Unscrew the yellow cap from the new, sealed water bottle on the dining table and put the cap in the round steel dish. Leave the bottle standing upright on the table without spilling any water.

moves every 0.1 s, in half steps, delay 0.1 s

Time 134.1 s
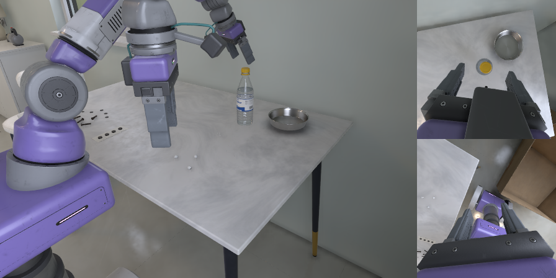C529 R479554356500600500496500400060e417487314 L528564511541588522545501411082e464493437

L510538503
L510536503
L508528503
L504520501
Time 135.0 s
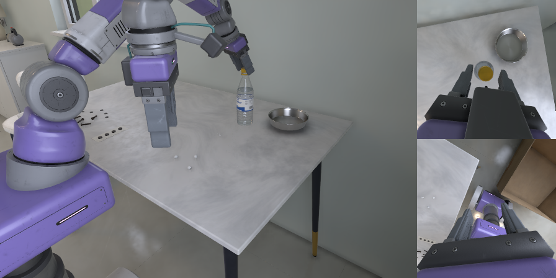C529 R479554356500600500496500400060e417487314 L531574512542588522545501411056e467499440

L500500500500500500460
L500500500500500500460
L500500500500500500460
L500500500500500500467
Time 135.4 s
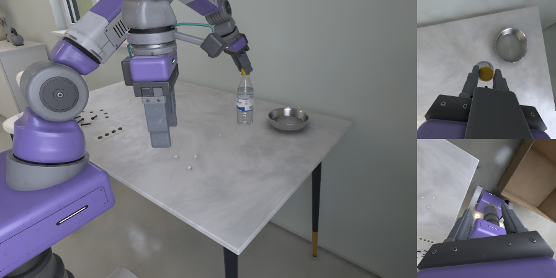C529 R479554356500600500496500400060e417487314 L531574512542588522545501411031e467499440

hold
L500498500
L500492500
L500484500
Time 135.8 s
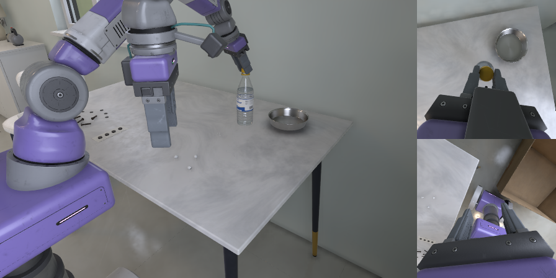C529 R479554356500600500496500400060e417487314 L531574512542588522545501411030e467499440

L500478500
L500478500
L500486500
hold
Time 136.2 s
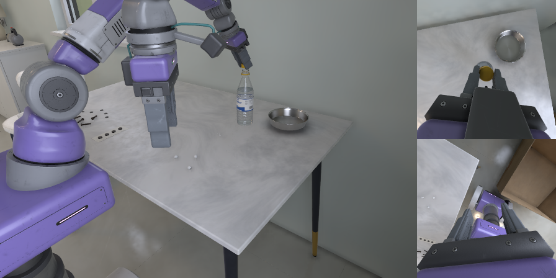C529 R479554356500600500496500400060e417487314 L531569512542588522545501411030e466498439

hold
L504492497
L508484497500500498500
L525484491501496496500
L546492482505494491500
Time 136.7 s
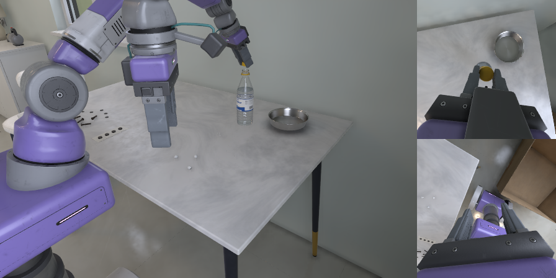C529 R479554356500600500496500400060e417487314 L531567512542588522545500411030e466497439

L565512473509494489500
L575532470508492487500
L573560470508490487500
L563580475510492486500
